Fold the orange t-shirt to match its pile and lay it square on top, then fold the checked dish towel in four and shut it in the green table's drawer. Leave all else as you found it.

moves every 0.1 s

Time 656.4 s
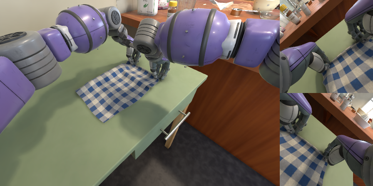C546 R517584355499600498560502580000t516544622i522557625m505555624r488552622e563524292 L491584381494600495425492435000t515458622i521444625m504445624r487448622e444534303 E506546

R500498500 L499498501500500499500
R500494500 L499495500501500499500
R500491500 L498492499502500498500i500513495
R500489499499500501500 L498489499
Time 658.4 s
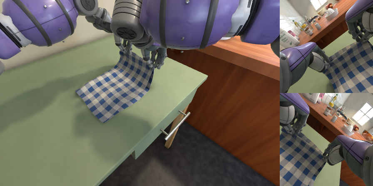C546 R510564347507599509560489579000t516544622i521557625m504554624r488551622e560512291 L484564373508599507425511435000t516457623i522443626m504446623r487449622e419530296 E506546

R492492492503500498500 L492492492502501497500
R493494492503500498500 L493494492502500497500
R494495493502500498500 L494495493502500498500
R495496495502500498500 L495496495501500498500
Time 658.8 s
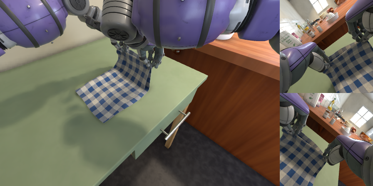C546 R507562344510599513560484579000t516544622i521557625m504554624r488551622e558510291 L481562370512599510425516436000t516456623i522443626m504446623r487449622e413529293 E506546

R496497496 L496497496501500498500
hold
hold
hold
hold
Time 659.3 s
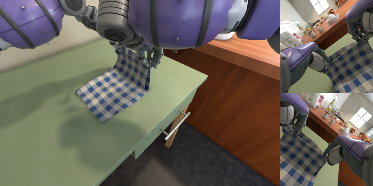C546 R506561343510599513559483579000t516544622i521557625m504554624r488551622e557510291 L480561369513599511426517435000t516456623i522443626m504446623r487449622e411530292 E506546

hold
B494504500
B484512500
B472521500
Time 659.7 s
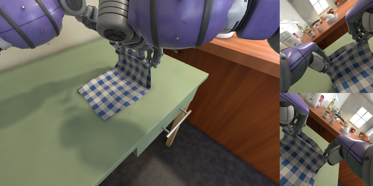C546 R506561343510599513559484579000t516544622i521557625m504554624r488551622e558510292 L480561369513599511425517435000t516456623i522443626m504446623r487449622e412530292 E506546

B464527500
B459531500
B459531500
B462529500
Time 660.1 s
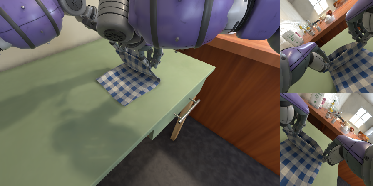C546 R506561343510599513559483579000t516544622i521557625m504554624r488551622e557510291 L481561369513599511426517436000t516456623i522443626m504446623r487449622e411530292 E506546

L500500500 B469523500
B479516500
hold
hold
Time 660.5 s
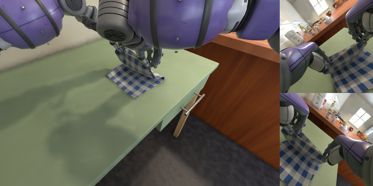C546 R507561344511598514559483579000t516544622i521557625m504554624r488551622e558510292 L481561369513598511426517436000t516456623i522443626m504446623r487449622e412530292 E506546

hold
hold
hold
hold
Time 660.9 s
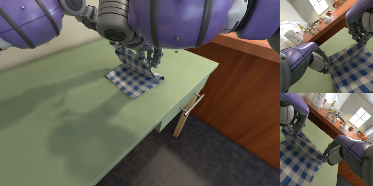C546 R506561343510599513559483579000t516544622i521557625m504554624r488551622e557510291 L481561369513599511425517436000t516456623i522443626m504446623r487449622e411530292 E506546

hold
R499501499 L499501499
R497502497501500499500 L497502497501500499500
R495504494502500499500 L496504495502500498500
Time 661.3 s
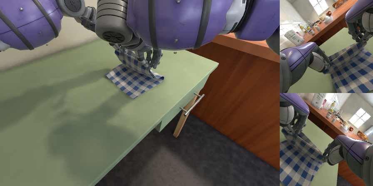C546 R506562343511598514559482579000t516544622i521557625m504554624r488551622e557510291 L480562368514598512426518436000t516456623i522443626m504446623r487449622e410530291 E506546

R494505493503500498500 L494505493502500498500
R494506492503500498500 L494506492502500497500
R493507492503500498500 L493508493502500497500
R493508492503500497500 L493508493503500497500
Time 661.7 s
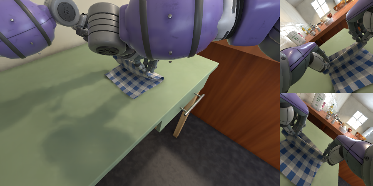C546 R503564340514597519559477578000t516544622i521557625m504554624r488551622e554511292 L477564366518597515427523436000t516456623i522443626m504446623r487449622e405533288 E506546

R492508492503500497500 L492508493503500497500
R492508492504500497500e487500501 L493508492503500496500
R492508492504500497500e486497500 L493508493503500496500
R493508493504500497500e487498500 L493508493503500496500
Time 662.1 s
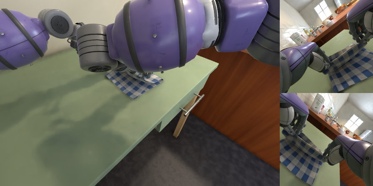C546 R500568337518595524558470576000t516544622i521557625m504554624r488551622e549511292 L475568363522595520428530437000t516456622i522443626m504446623r487449622e400536283 E506546

R493510493503500497500 L493509493503500496500
R494509494504500497500 L494507494503500496500
R494508494503500498500e492510502 L495507495503500497500e494504494
R496506495502500498500e496512502 L496505496502500498500
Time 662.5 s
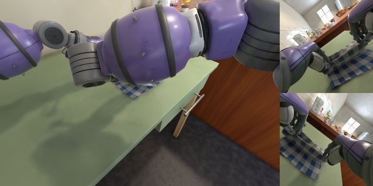C546 R498571334521593528556465575000t516544622i521557625m504554624r488551622e545513292 L473570361527593524430536439000t516456622i522443626m504446623r487449622e395538279 E506546

R497505497502500498500e497511502 L497504497501500498500
Re499506501
R499502499 L499503499
hold
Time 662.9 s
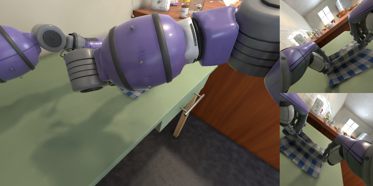C546 R497572334523593530556462574000t516544622i521557625m504554624r488551622e544516293 L472571360528593524430537439000t516456622i522443626m504446623r487449622e394539277 E506546

hold
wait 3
L501500501
hold
hold
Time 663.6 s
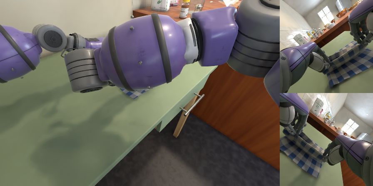C546 R497572334523593530556463574000t516544622i521557625m504554624r488551622e544516293 L472571360528593524430537439000t516456622i522443626m504446623r487449622e395539277 E506546

hold
R499501499501500500500 L499501499501500500500
R498503498501500499500e499507501 L498502498502500499500
R497504496502500498500e497513502 L496504497502500498500
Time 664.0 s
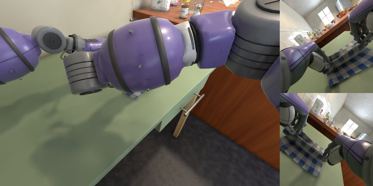C546 R497572333523592531555461574000t516544622i521557625m504554624r488551622e544517293 L472571360529592526430539440000t516456622i522443626m504446623r487449622e394539277 E506546

R496505496503500498500 L496505496502500497500
R495507495504500498500 L495506495503500497500
R495507495504500497500e488499499 L494504495504500496500
R495508494504500497500e486496498 L494506495503500496500
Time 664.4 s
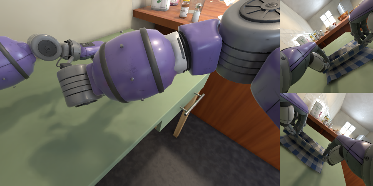C546 R495574331527589536554455571000t516544622i521557625m504554624r488551622e540520293 L470573358534589530433545441000t516456622i522443626m504446623r487449622e391541273 E506546

R495507495503500497500e484494497 L495506496503500497500
R495508495503500497500e486498498 L496507495503501497500
R495509495503500498500e486499498 L496508495503501497500
R495507495503500498500e487500498 L495507496502500497500
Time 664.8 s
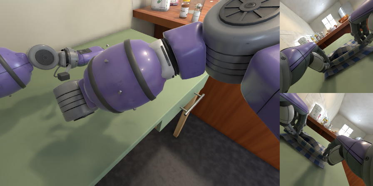C546 R493578329530587540552450569000t516544622i521557625m504554624r488551622e535519292 L468576356537587533434550444000t516456622i522443626m504446623r487449622e389543269 E506546

R496504496503500498500e487497497 L496503497503500497500
R497506496502500498500 L497506497
R498504498 L498503498501500499500
hold
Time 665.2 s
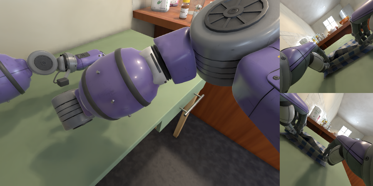C546 R492580328531585542551447568000t516544622i521557625m504554624r488551622e531520292 L467578355540585535435553445000t516456622i522443626m504446623r487449622e388545267 E506546

hold
L500500500
hold
Rt501514494i499489496m500497499 Lt501486494i498513495m501503499
Rt501511495i499490496 Lt501490496i498511496m500502500
R500499501t501510496i499491497m500498499 L501499500t501491497i498510497m500501500
R500499501499500501500t500506498i499493498m500499500r500502500 L501498500499500501500t500495498i499507497r500498500
R500498502498500501500t500497501i500499500m500503501r500506500 L501497501498500501500t500503501i499502499m500497501r500494500
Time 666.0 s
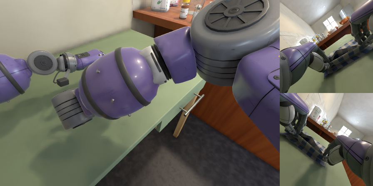C546 R492580329531585542551448568000t516543622i521557625m504554624r488552622e531520292 L467578355539585535435552445000t515457623i521443626m504446624r487449622e388544267 E506546

R500498501497500502500t499491502i500503500m500506501r500508500e507503502 L501497501497499502500t500509501i500498499m500495501r500492500
R500498501497500502500i500502500m500504501e507504502 L501498500497499503500t500509502
R500499500497500502500t500490501i500505500m500505500r500506500e507505502 L500499499497500503500t500509501i500494500m500495500r500494500
R499499500497500503500t500496500i500502500m500502500r500502500e507505502 L500499499497500503500t500504500i500496500m500497500
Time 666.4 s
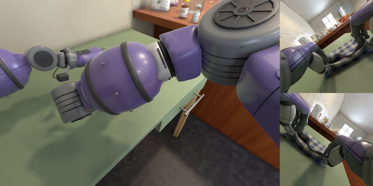C546 R492579329529588538553452570010t515534624i521559625m504559625r488560622e534520292 L467577355536588531434548442010t515466624i521441625m504440625r487440622e388542269 E506546

R499501499496500503500t500496500i500504500m500504500r500504500 L499500499496500504500t500504500i500496500m500496500r500495500
R499500499496500504500 L499500499496500505500r500497500
R499500498495500504500t500496500i500504500m500504500r500504500e507505501 L498499499496500505500t500504500i500496500m500496500r500496500
R498500498495500504500 L498500498496500505500
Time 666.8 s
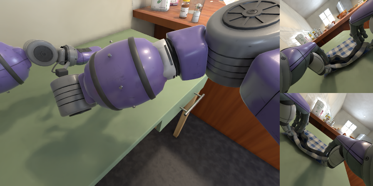C546 R491579328524591532555460573018t515530624i521564625m504564625r488564622e537522293 L467577354530592526431540440019t515470624i521436625m504436625r487435622e389541270 E506546

R499501498495500503500t500497500i500503500m500503500r500503500e508509502 L498500498496500504500t500503500i500497500m500497500r500497500
R499501497495500503500t500498500 L498502498496500504500t500503500m500498500
R499500498496500503500t500498500i500502500m500502500r500502500 L498500498497500504500t500502500
R498499498498500502500 L499498499498500503500
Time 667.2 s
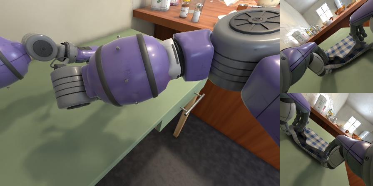C546 R490579327520594526557467575024t515527624i521567625m504567625r488567622e539524293 L466576353525594522429533438025t515473624i521433625m504433625r487433622e389539271 E506546

R499501499499500501500
hold
hold
hold
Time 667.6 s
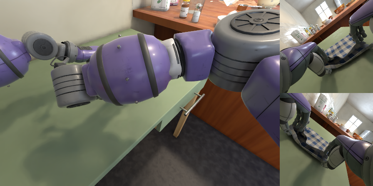C546 R490579326519595525557468576026t515526624i521567625m504567625r488568622e539524293 L465576353524595520429531437025t515474624i521433625m504433625r487432622e390539272 E506546

R500495500499500501500t500499500i500501500m500501500r500501500 L500495500500500501500t500501500i500498500m500499500r500499500
R501489500498500502500t500497500i500503500m500503500r500503500 L500490500499500502500t500503500i500497500m500497500r500497500
R502483500496500503500 L501484500497500503500
R502479500495500503500t500497500i500502500m500502500r500502500 L501481501496499504500t500503500i500497500m500497500r500497500e504487506
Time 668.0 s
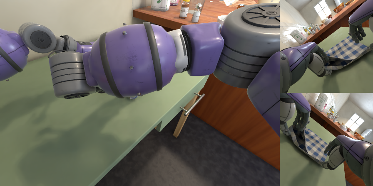C546 R490574326516596521558473577031t515524624i521570625m504570625r488571622e541522293 L465572353521596518428527436031t515476624i521431625m504430625r487430622e390537273 E506546

R504477501495500503500i500502500m500502500r500502500 L502478503496499505500t500502500m500498500r500498500
R506476502495500504500t500497500i500503500m500503500r500503500e511481498 L503477504496499505500t500503500i500497500m500497500r500497500
R510478503495499504500e516477497 L506478505496498505500
R513477505495497504500t501497500i500502500m500502500r500502500e520472495 L508478507496498505500t500503500i500497500m500497500r500497500e507493507
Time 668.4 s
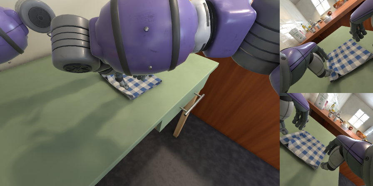C546 R493565327511598515558482579037t514521624i521573625m504573625r488574622e546515293 L467563355514598513428519433037t515479624i521427625m504427625r487427622e394533277 E506546

R518479506494496503500t501497500i500502500m500502500r500502500e523473493 L510479510496498505500e517486517
R521481506494496503500i500502500m500502500r500502500e526473491 L512481513495498505500t500503500i500497500m500497500r500497500
R525482507495495503500t500498500i500502500m500502500r500502500 L515481516495497504500
R527483508496494503500t500498500i500502500m500502500r500502500 L516483516496497504500t501503500i500498500m500498500r500498500
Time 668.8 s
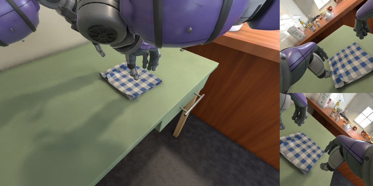C546 R501558329507599508554489583041t515519624i521575625m504575625r488576622e557505290 L471556359508599507429511430042t514482624i521424625m504424625r487424622e402527285 E506546

R528486509496493503500m500502500r500502500 L516485516497497504500
R528489509496494503500t500498500i500502500 L516487516498498504500r500499500
R523493507497495502500 L513492514498498503500
R516495505498496501500 L510494510
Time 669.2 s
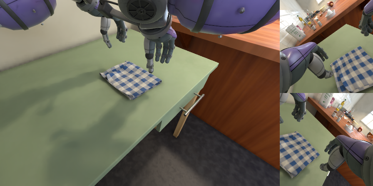C546 R512553333502600503547496588045t515516624i521577625m504577625r488577622e571505286 L477551366502600502431503428045t515483624i521423625m504423625r487422622e412523292 E506546

R509497503 L505497505
hold
hold
hold
R504501499501498500500
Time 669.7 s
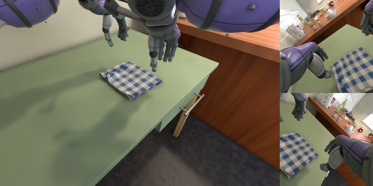C546 R514553333502600503545497589046t515516624i521577625m504577625r488577622e574505286 L478550367502600503431504428045t515483624i521423625m504423625r487422622e415522293 E506546

R509502498502495499500e512497494
R515503497503492499500
R518503496504489499500i500499500
R522506496504487498500
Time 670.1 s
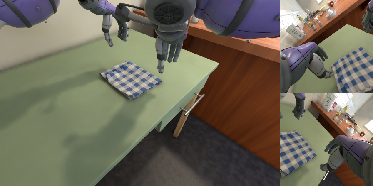C546 R518553332502600506538493592046t515516624i521577625m504577625r488577622e581505282 L478550367503600503431504428045t515483624i521423625m504423625r487422622e415522293 E506546

R524507496505486498500
R525507495506486499500
R525507494506486499500t500501500
R524508494506486499500m500499500
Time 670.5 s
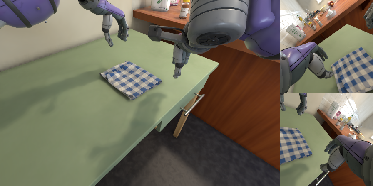C546 R529556331503599516516484597045t515516624i521577625m504577625r488577622e596509274 L478550367503600503431504428045t515483624i521423625m504423625r487422622e414522293 E506546

R522509495506487500500e532512473
R522509495506487500500e532513470
R522509494507487500500r500499500e531514467
R522510493507487500500
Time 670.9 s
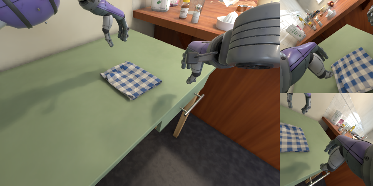C546 R538560329499597525497475597044t515517624i521577625m504576625r488577622e609515262 L478551367503600503431504428045t515483624i521423625m504423625r487422622e414522293 E506546

R522510493507487501500
R522510492507487501500
R523511491508486502500
R522511490508486503500t500501500i500499500
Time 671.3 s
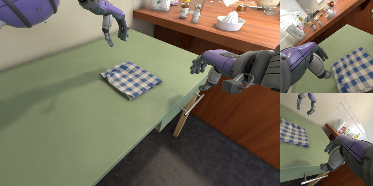C546 R547564326492594535479465591044t515517624i521577625m504576625r488577622e620523246 L478550367503600503431504428045t515483624i521423625m504423625r487422622e414522293 E506546

R522512491508487503500
R522513491508487503500
R520514492508487504500
R520516493508487504500
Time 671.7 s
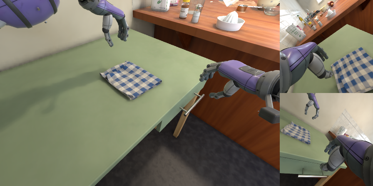C546 R556569323481588542465453581043t515518624i521576625m504576625r488577622e625529228 L478550367503600503431504428045t515483624i521423625m504423625r487422622e414522293 E506546

R517517495508488504500
R515519497508488505500
R513520500508488505500r500499500
R511522503508488505500t500504500i500497500m500498500
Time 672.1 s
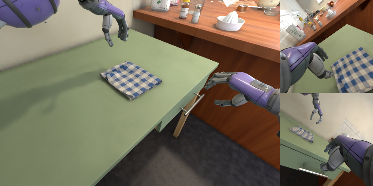C546 R562577322468582548455442568043t515518624i521576625m504576625r488576622e626531222 L478550367503600503431504428045t515483624i521423625m504423625r487422622e414522293 E506546

R509526504508488505500t500501500i500499500r500499500
R507531504507489506500t500504500i500498500
R505532504506491506500t500499500i499500500r500499500
R503528504504493504500t500499500
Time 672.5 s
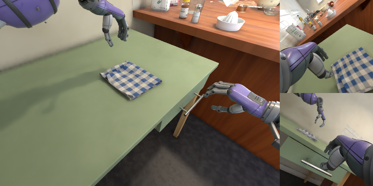C546 R564588323454573550451432554038t515521624i521574625m504574625r488575622e625533229 L478550367503600503431504428045t515483624i521423625m504423625r487422622e414522293 E506546

R502521504503495503500i500501500
R501512502
hold
hold
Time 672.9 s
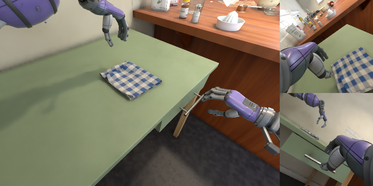C546 R565594324450571550450429550040t515519624i521575625m504574625r488575622e623536234 L478550367503600503431504428045t515483624i521423625m504423625r487422622e414522293 E506546

hold
R499501502t500502500i500499500m500499500r500499500
R497503503t500507499i500496499m500498499r500497500
R495506505t500500501i500499500m500499500
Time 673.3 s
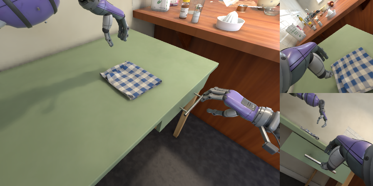C546 R564595325450571550450429550034t515523624i521572625m504573625r488573622e623536235 L478550367503600503431504428045t515483624i521423625m504423625r487422622e414522293 E506546

R495508506t500505500i500497500m500498500r500496500
R494509508t500500501i500500501r500498500
R492510508501500500500t500503499i500499500m500499500r500497500e495504515
R492511508t500509498i500495499m500497500
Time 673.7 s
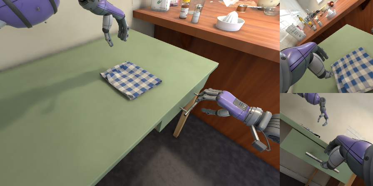C546 R561599328450570550450429550031t515525624i521571625m504571625r488569622e622538239 L478550367503600503431504428045t515483624i521423625m504423625r487422622e414522293 E506546

R492510508t500502500i500496500m500496500
R492511508t500503500i500498500m500499500
R493511508t500497501m500499500r500499500
R493510507t500501500i500499500m500499500
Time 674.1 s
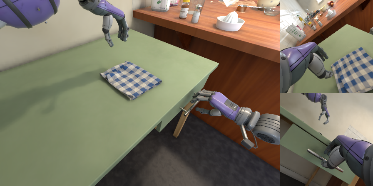C546 R558604331450570550450429550025t515528624i521568625m504569625r488568622e619541245 L478551367502600503431504428045t515483624i521423625m504423625r487422622e414522293 E506546

R494509506t500506499i500496500m500497500
R495507505t500499500i500499500m500499500
R496505504i500501500
hold
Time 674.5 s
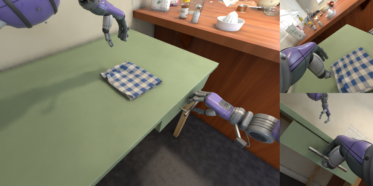C546 R556606333450570550450429550024t515528624i521567625m504567625r488568622e618543248 L478551367503600503431504428045t515483624i521423625m504423625r487422622e414522293 E506546

hold
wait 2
Rt500502500i500498500m500498500r500497500
Rt500504500i500496500m500495500r500495500
Ri500496500r500495500
